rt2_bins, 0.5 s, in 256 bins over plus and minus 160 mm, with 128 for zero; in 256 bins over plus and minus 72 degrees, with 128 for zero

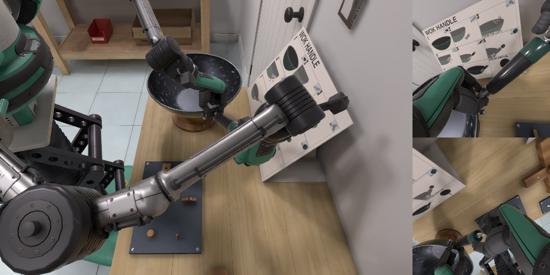R 516 -299 230, -6 86 -51, -5 -51 -86, 19, tips 15 23 124, 15 70 125, 7 44 74, -10 40 66, -21 39 59. L 500 -155 153, 3 -21 -98, -99 -11 -1, 0, tips 17 -37 123, 16 -53 125, 7 -45 63, -10 -44 55, -22 -42 50. Base. Camera 342 -603 646, 17 60 -78, 96 -29 -1

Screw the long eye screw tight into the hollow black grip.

0 128 127 129 106 46 191 205 128 128 128 128 128 128 128 128 128 128 128 128 128 128 128 128 128 128 128 128 128 255 128 128 127 128 128 128 128 128 128 128 128 128 128 128 128 128 128 128
